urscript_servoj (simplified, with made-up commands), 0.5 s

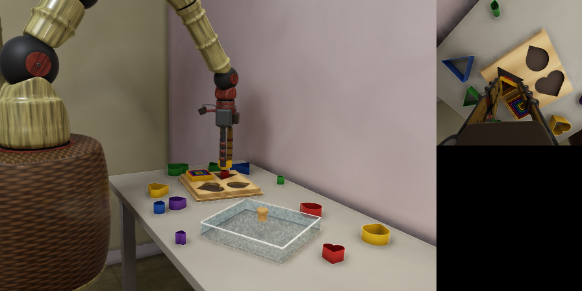R joints -10 34 28 82 0 37 52, 648 115 85, 0 0 -100, -66 -75 0, 42. Torso joints 332. Base. Camera -90 -1054 446, 51 83 -22, 86 -52 2
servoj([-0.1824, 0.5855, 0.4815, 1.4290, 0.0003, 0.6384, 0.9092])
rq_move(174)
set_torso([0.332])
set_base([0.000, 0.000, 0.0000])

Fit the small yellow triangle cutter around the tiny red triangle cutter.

servoj([-0.1822, 0.6263, 0.4951, 1.4090, -0.0011, 0.6053, 0.9015])
rq_move(178)
set_base([0.000, 0.000, -0.0001])
